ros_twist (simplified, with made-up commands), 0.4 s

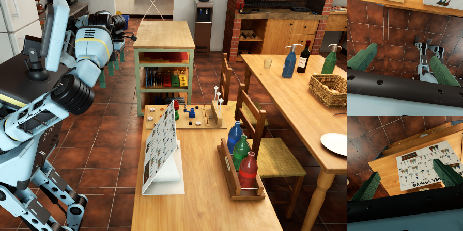R 362 14 508, 1 0 -100, 0 100 0, 110. L 313 400 429, 1 0 -100, 0 -100 0, 110. Base. Camera 684 -986 941, -5 86 -50, 100 7 2

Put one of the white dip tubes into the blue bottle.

right_twist: {linear: {x: 0.005, y: 0.000, z: 0.003}, angular: {x: 0.01, y: 0.03, z: 0.00}}
right_gripper: {position: 0.110}
left_twist: {linear: {x: 0.005, y: 0.000, z: 0.005}, angular: {x: 0.01, y: 0.03, z: 0.00}}
left_gripper: {position: 0.110}
cmd_vel: {linear: {x: 0.000, y: 0.000}, angular: {z: 0.000}}
